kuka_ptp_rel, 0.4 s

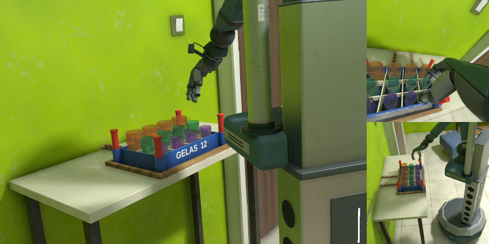R joints -26 -2 141 3 32, 419 207 197, -6 32 -94, 100 2 -5, 46, tips 15 16 124, 21 77 125, 4 78 125. Torso joints 612. Base. Camera -848 504 411, 96 -19 -22, -22 -97 -8

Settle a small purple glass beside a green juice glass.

PTP_REL {A1 -0.84, A2 2.32, A3 2.73, A4 -5.80, A5 14.13}
GRIP(45.9)
